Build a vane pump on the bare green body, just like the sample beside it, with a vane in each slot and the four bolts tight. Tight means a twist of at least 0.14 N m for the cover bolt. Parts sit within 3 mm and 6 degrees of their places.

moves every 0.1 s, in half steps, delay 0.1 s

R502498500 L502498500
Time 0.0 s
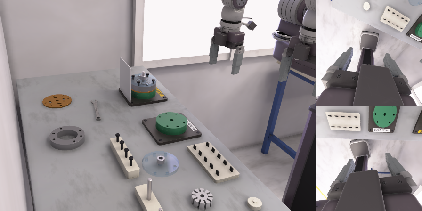C528 R562600515500600500441500581094e595484531 L603589457501600500440500580094e649481464

B501498500
B504494499
B507488497
B511482495
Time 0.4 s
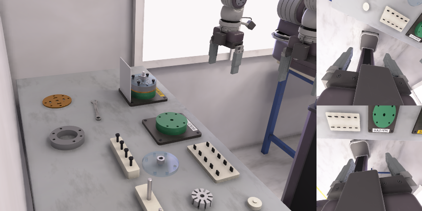C528 R561600516500600500441500581094e593484531 L602589457501600501441500580094e648481465

L497500505 B515475494
B518469493
B521464492
R499500504 B524460491
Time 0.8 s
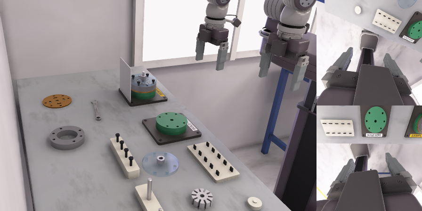C528 R549600523500600500443500582094e583484537 L588589464501600501442500582094e636481470

B526455489
B529450488
B531447488
B533444487
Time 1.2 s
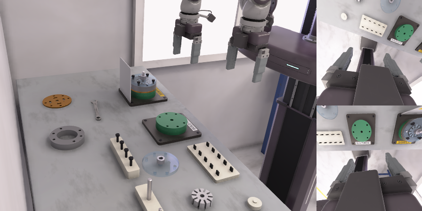C528 R528600537500600500445500584094e563484549 L565589476501600501445500583094e614481480

B534441486
B535440486
B536438486
B537437485
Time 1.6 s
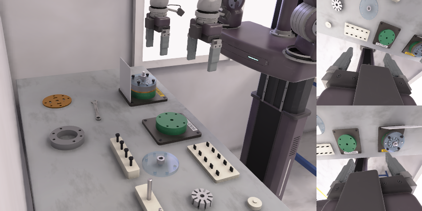C528 R501600554500600500449500586094e538484565 L536589492501600500448500586094e586481494

B537437485
B536438486
B535439486
B534442486
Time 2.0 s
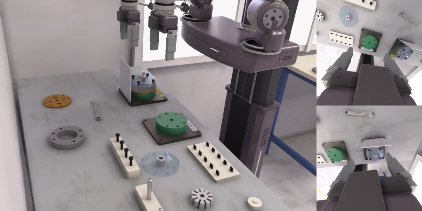C528 R473600575501600500453501588094e511484583 L506589511501600500452500588094e556481510

B533444487
B531446488
B529450488
B526455489
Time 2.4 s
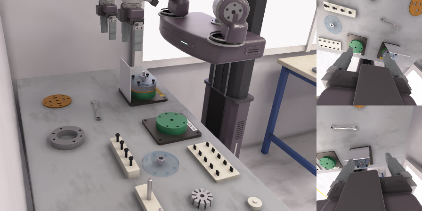C528 R451600593501600500456501590094e488483601 L480589529501600500456500590094e530481526

B524460491
B521464492
L506498497 B518469493
B515475494
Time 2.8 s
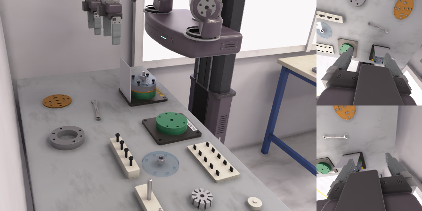C528 R435600607501600500459501591094e471483614 L463589541501600500458500591094e512481538

B511481495
B507487497
B504494499
hold
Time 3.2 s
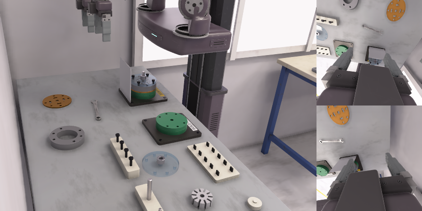C528 R428600613501600500460501592094e464483621 L455589548501600500459500591094e503481544

hold
hold
hold
hold
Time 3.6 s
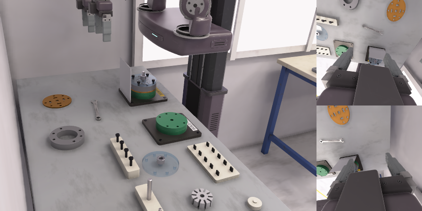C528 R428600613500600500460500592094e463484621 L456589547501600500459500591094e502481544

R500504502 L502504502
R504516499e500518500 L504516499e500518500
R504530497e502534500 L504532497e502534500
R504544499e498546500 L504546497e498546500
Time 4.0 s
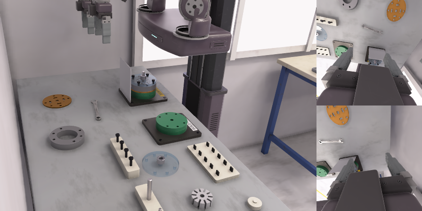C528 R428603613501600500460501592094e462485621 L455592547501600500459500591094e501482544

R502550500e494548499 L502550500e494546501
R502548500e496546499 L502548502e496544501
R502540500e500542500 L502540502e500542500
R504538501e500540500 L502538500e502540500
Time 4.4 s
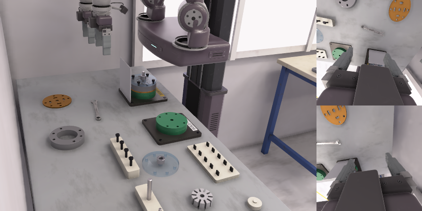C528 R428614613501600500460500592094e461495621 L455603547501600500459500591094e501492544

R504540501e500542500 L504540499e500542500
R502534500e504540501 L504534499e504540499
R502518500e511528502 L502520500e510530500
Le506512499
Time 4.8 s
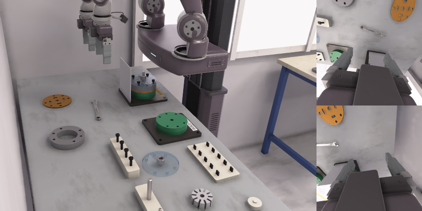C528 R428622613501600500460500592094e462504621 L455611547501600500459500591094e501501544

hold
R502500500
hold
L502498500
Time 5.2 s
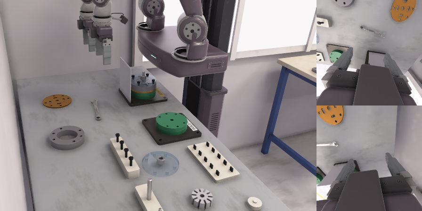C528 R428622613500600500460500592094e462505621 L455611547501600500459500591094e502502544

R495502493 L494504499
R483508481 L476514500
R473514472500486500462 L462524500500516500462
R469518471500462500500 L455530499500542500500
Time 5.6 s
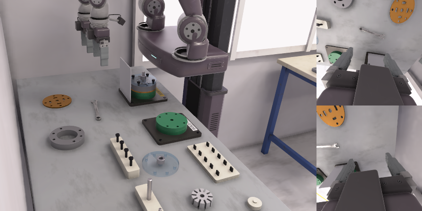C528 R425623610501600500459500591094e460506620 L452613547501600500460500592094e499504544

R467522469500440500500 L449536498500564502500
R464524465498428502500 L441542500500576502500
R459524460498424502500 L433546499500580502500
R454528455500424500500 L425552498500582502500
